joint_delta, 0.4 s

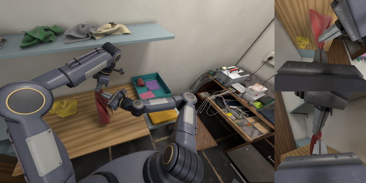R joints 39 82 80 128 7 -40 78, 481 62 1128, 66 75 2, 75 -66 3, 3. L joints -23 43 25 66 -52 111 -46, 485 80 1170, -1 49 -87, -100 -1 0, 2. Torso joints 557. Base. Camera 50 -23 1571, 65 -19 -73, -28 -96 0

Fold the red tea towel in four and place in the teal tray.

R500500500500500499500498 L500500500500500501500500
